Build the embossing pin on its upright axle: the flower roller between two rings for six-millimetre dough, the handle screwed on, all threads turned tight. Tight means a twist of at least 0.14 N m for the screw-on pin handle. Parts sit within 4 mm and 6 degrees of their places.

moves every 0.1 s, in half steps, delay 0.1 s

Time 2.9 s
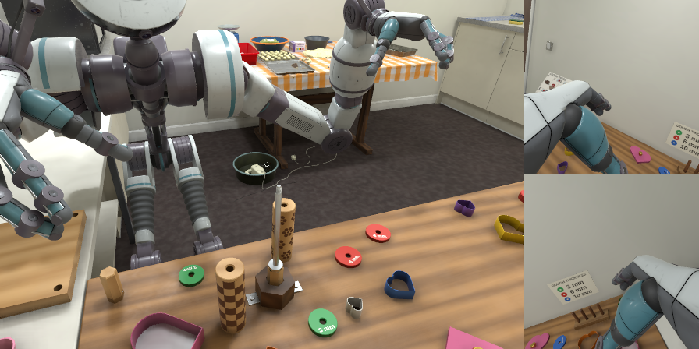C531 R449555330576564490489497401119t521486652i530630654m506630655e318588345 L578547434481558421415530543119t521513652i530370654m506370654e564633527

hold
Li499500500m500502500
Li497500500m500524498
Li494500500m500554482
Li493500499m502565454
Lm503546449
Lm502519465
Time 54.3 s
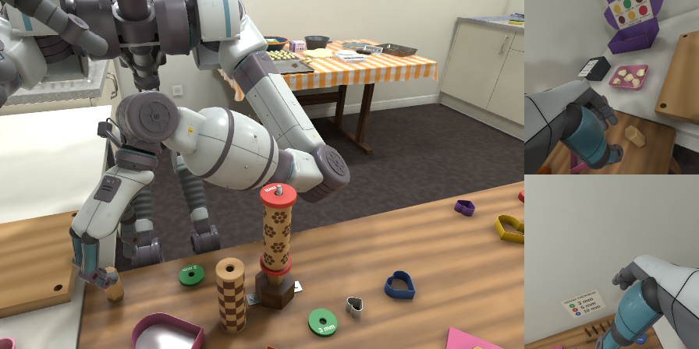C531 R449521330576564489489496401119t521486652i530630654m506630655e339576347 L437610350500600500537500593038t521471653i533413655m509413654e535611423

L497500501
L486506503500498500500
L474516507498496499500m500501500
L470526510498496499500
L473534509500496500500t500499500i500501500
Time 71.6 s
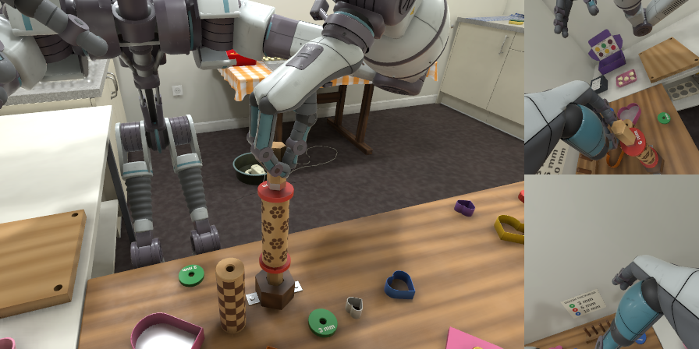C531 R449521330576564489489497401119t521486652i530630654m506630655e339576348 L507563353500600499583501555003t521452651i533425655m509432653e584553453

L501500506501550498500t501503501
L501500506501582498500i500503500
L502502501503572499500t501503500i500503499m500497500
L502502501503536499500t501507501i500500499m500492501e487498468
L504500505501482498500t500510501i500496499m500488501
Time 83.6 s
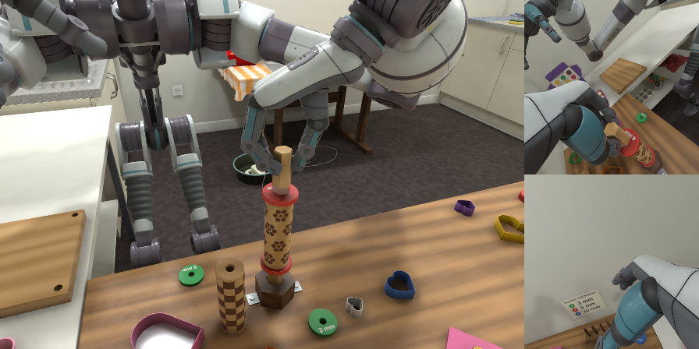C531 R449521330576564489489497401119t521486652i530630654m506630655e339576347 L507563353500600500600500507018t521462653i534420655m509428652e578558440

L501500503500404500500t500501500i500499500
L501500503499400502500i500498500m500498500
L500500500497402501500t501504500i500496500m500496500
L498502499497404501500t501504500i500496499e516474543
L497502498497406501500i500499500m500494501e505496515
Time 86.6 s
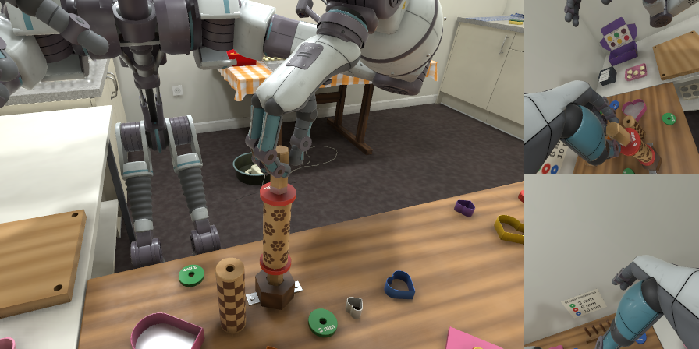C531 R449521330576564489489496401119t521486652i530630654m506630655e339576348 L507563354501600501566499575023t520464653i535416655m509425653e584554454

L498500499497406501500t501503500i499501499m500494501e494520491
L498500499497404501500t501500500m500497501
L500502500498400499500t501495500i500503500m500502501
L498500499498398499500i500506500m500504500
L498498499498418499500t500496500i500509500m500505500
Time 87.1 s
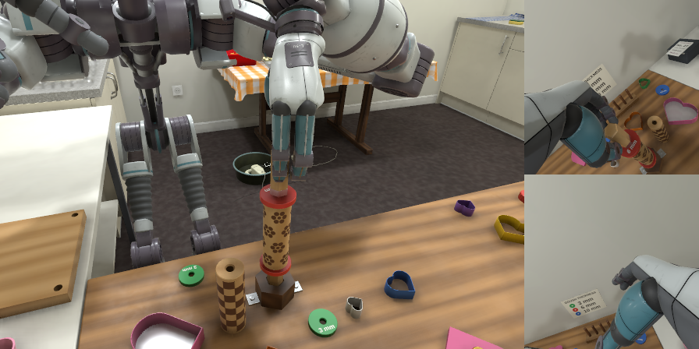C531 R449521330576564489489496401119t521486652i530630654m506630655e339576348 L507563354499600501482499598028t521466653i533416654m509419654e583554452

L498498499499458497500t500496500i500505500m500505500
Lt501500500i500500499m500499500
Lt501495499i500501499m500500499
Lt501491498i499504499m500502499
L500500500500498500500t501489497i499505499m500504499
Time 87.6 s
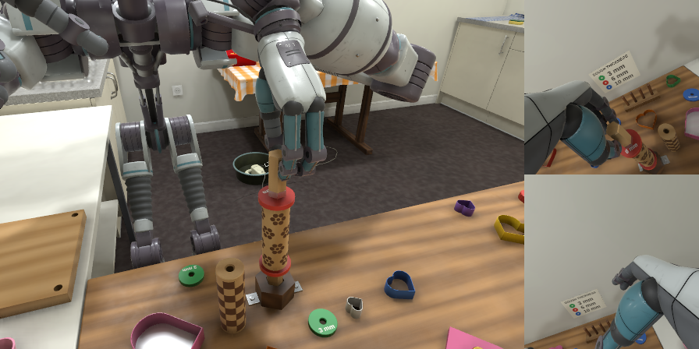C531 R449521330576564489489496401119t521486652i530630654m506630655e339576348 L507563354500600500455500589022t521463653i534420654m509422654e579554442

L500500500500494500500t501491498i499506499e501492498
L500500500500518500500t502491498i499508498m500503499e509488520
L500500500501564498500
L502500501500592500500i499508498
L503498502499598502500m500502500e522506570
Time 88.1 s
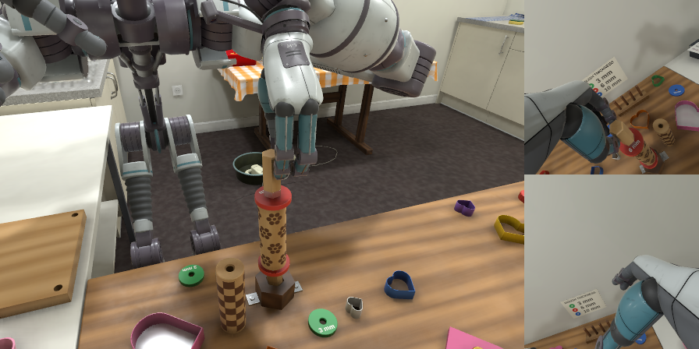C531 R449521330576564489489497401119t521486652i530630654m506630655e339576347 L507563354501600501482499598010t522456652i533424654m509427652e582553447

L499500502499598502500t501496499i500505499
L498500499499596502500t501495499
L498500499501594503500m500501500
L498500503501596503500i500505499m500501500
L497500505501580503500
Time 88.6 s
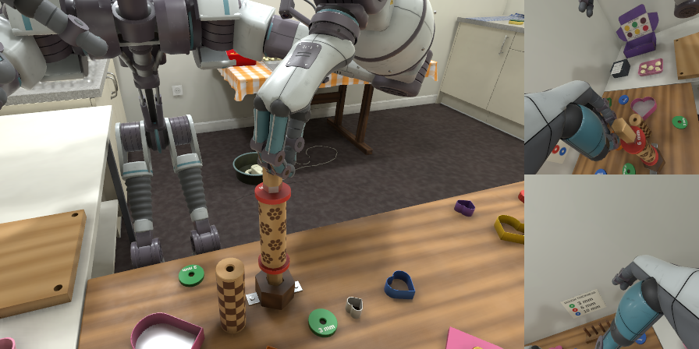C531 R449521330576564489489497401119t521486652i530630654m506630655e339576348 L508563353501600500565499576003t523450650i533425654m509429652e584555456

L498500503501540503500
L500500504502512501500t500502500i500505499
Lt499503501i500503500m500499501
Lt499504501
Li500503499
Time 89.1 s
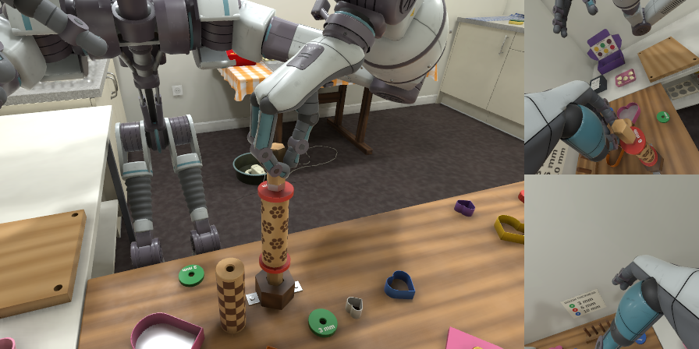C531 R449521330576564489489497401119t521486652i530630654m506630655e339576348 L507562353500600500583500556005t522452651i534425655m509429653e582558451

L500500500500500500500m500499500
hold
hold
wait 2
L500500504500508500500m500501500
L499500506500516500500
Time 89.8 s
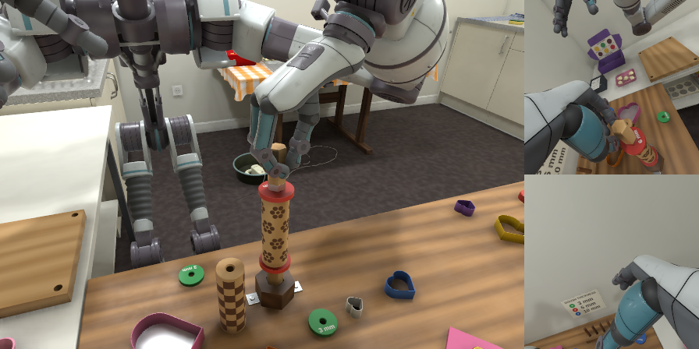C531 R449521330576564489489497401119t521486652i530630654m506630655e339576348 L507563353500600500583500556007t521454651i534425654m509428653e582558451

L499500506502516501500t501499500
L499500506502520501500
L501500506501552498500t501500500
L501500506501582498500m500499500
L501500503502564501500t500504501i499503499m500497501
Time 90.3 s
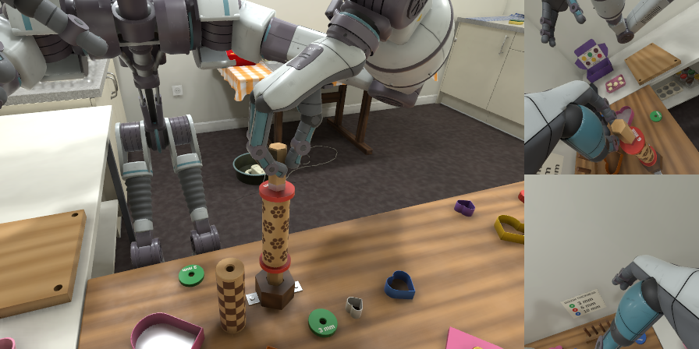C531 R449521330576564489489496401119t521486652i530630654m506630655e339576348 L507562353500600499594500535008t521454651i534422655m509429653e580559446

L502500501502524501500t500509501i500499499m500492501
L504500505501466498500t500512502i500495500m500489501e516490531
L503500507501420498500t500510501
L501500506500402500500i500497500m500495500
L499500502499402502500t500502500
